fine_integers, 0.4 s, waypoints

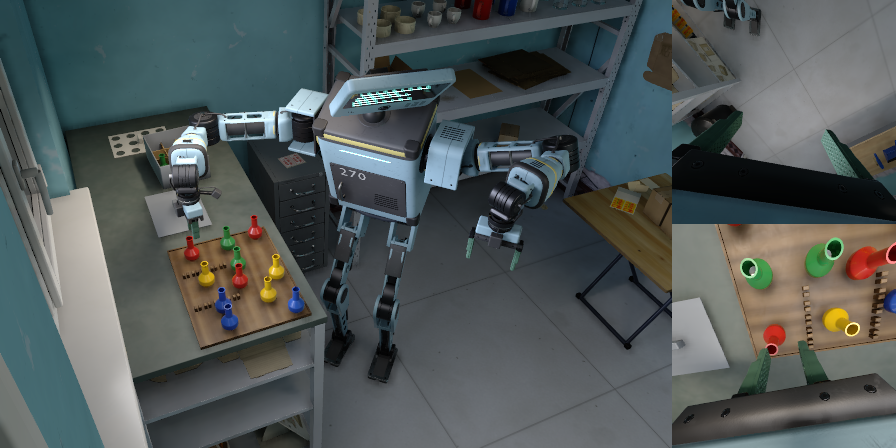R 492 -435 144, 0 -1 -100, 64 76 0, 39. L 378 456 263, 0 0 -100, 0 100 0, 110. Base. Camera 1674 485 1376, -72 -27 -64, -38 93 3
49203,-43540,14367,10773,29486,-72,3914,37802,45574,26266,-3,-31415,-23,11000,0,0,0

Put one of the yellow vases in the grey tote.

56703,-35769,13079,10747,29462,-41,3913,37790,45579,26189,-2,-31409,-5,11000,10,-4,3
